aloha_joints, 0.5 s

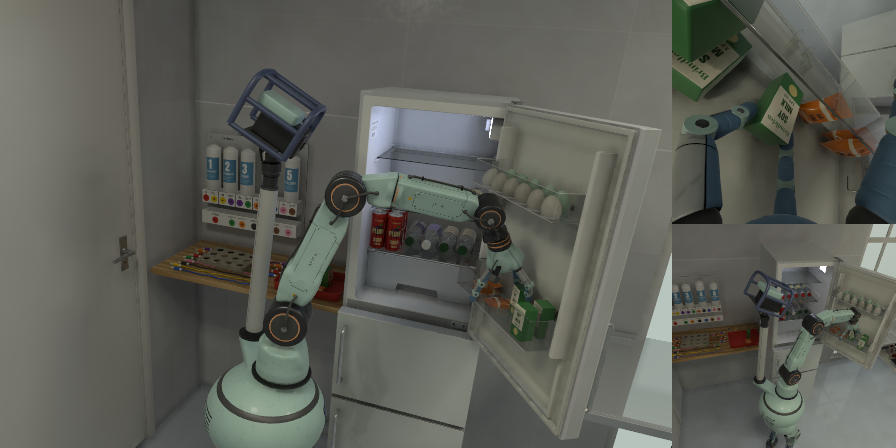R joints 22 10 84 15 54 -126, 561 -168 387, 50 0 -87, -13 99 -7, 98, tips 0 -42 147, 97 56 127, -13 11 149. Torso joints 317. Base. Camera -271 -1164 925, 29 90 -31, 96 -28 7
[0.385, 0.175, 1.473, 0.265, 0.949, -2.205, 0.69, 0.000, -0.042, 0.147, 0.097, 0.056, 0.127, -0.013, 0.011, 0.149, 0.317, 0.000, 0.000, 0.000]

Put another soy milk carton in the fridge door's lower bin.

[0.385, 0.176, 1.474, 0.266, 0.950, -2.205, 0.78, 0.000, -0.057, 0.147, 0.098, 0.056, 0.126, -0.018, 0.014, 0.149, 0.317, 0.000, 0.000, 0.000]
